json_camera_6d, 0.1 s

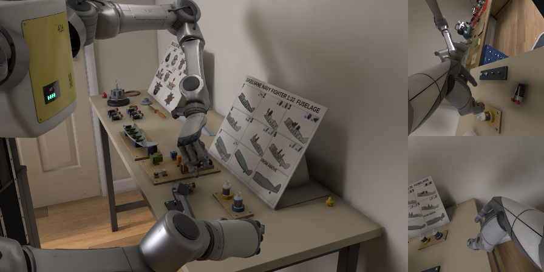R 69 195 847, 5 23 97, 100 0 -5, 30, tips 13 19 134, 16 83 136, 7 47 80, -11 43 71. L -10 89 1133, 37 92 10, 40 -25 88, 29, tips 13 -19 134, 16 -83 136, 7 -47 80, -11 -43 71. Base. Camera 597, -2 -93 -37
{"right": {"position": [0.069, 0.195, 0.847], "rotation": [0.015, -0.974, 0.226, 0.999, 0.005, -0.048], "gripper": 0.030, "thumb": [0.013, 0.019, 0.134], "index": [0.016, 0.083, 0.136], "middle": [0.007, 0.047, 0.080], "ring": [-0.011, 0.043, 0.071]}, "left": {"position": [-0.010, 0.089, 1.133], "rotation": [-0.839, 0.290, 0.460, 0.397, -0.251, 0.883], "gripper": 0.029, "thumb": [0.013, -0.019, 0.134], "index": [0.016, -0.083, 0.136], "middle": [0.007, -0.047, 0.080], "ring": [-0.011, -0.043, 0.071]}, "base": [0.000, 0.000, 0.000]}

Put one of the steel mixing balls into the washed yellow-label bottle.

{"right": {"position": [0.069, 0.196, 0.846], "rotation": [0.015, -0.974, 0.226, 0.999, 0.004, -0.048], "gripper": 0.030, "thumb": [0.013, 0.018, 0.134], "index": [0.017, 0.083, 0.136], "middle": [0.007, 0.047, 0.080], "ring": [-0.011, 0.044, 0.071]}, "left": {"position": [-0.046, 0.102, 1.114], "rotation": [-0.948, 0.167, 0.270, 0.215, -0.289, 0.933], "gripper": 0.029, "thumb": [0.013, -0.020, 0.134], "index": [0.016, -0.082, 0.135], "middle": [0.006, -0.047, 0.080], "ring": [-0.011, -0.043, 0.071]}, "base": [0.000, 0.000, 0.001]}
